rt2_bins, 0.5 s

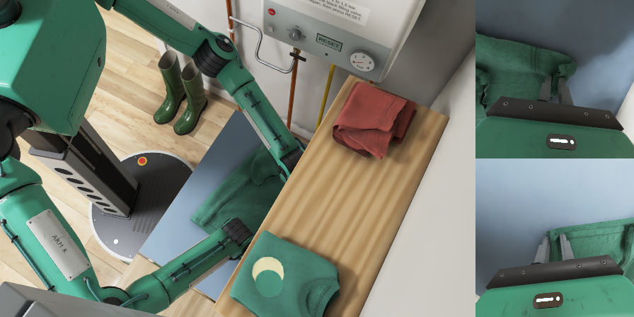R 559 -256 914, 0 0 -100, -89 46 0, 22. L 712 -58 918, 19 -12 -97, 80 -55 23, 15. Base. Camera 671 -475 2142, -14 38 -91, 98 21 -6

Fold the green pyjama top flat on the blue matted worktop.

0 125 130 128 130 130 128 237 129 128 127 128 128 128 246 128 128 128
